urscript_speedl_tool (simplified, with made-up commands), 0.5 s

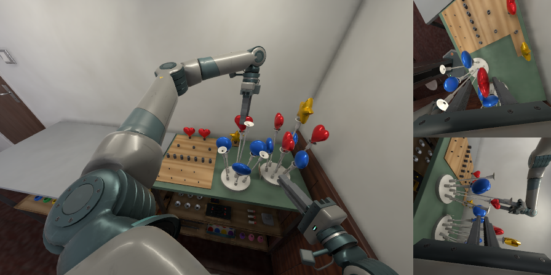R 262 411 282, -21 12 97, -2 -99 12, 9. L 176 339 565, -5 96 -26, 41 26 87, 62. Base. Head 46 38. Camera 650, 0 62 79, 100 0 0

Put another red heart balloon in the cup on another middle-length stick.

right: speedl(in_tool([0.000, 0.000, -0.001, 0.00, 0.00, 0.00]), a=5)
right: rq_move(236)
left: speedl(in_tool([0.099, 0.028, -0.039, -0.06, 0.01, -0.06]), a=5)
left: rq_move(132)
set_base([0.000, 0.000, 0.000])
set_head([0.00, 0.00])
